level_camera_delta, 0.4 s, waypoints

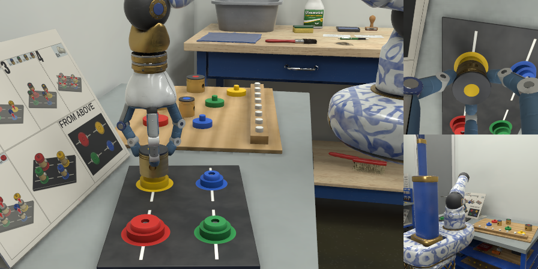R -87 324 808, 0 100 1, 93 0 -38, 46, tips 0 -30 146, 27 17 146, -26 16 146. Base. Camera 399, 0 34 94, 100 0 0

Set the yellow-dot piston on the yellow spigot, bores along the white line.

R500510500500500500485t500513496i483490494m516491494 B500500500
